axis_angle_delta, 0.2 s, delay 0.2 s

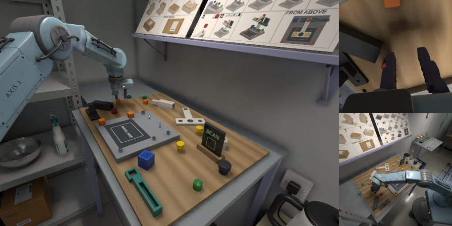R 754 67 78, 20 13 -97, 61 -79 2, 31. Camera 43 -358 392, 87 19 -44, 24 -97 5

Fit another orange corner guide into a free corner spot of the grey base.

position: 4.4 4.1 -0.7; rotation: 0.57 -0.56 -0.61 7.3
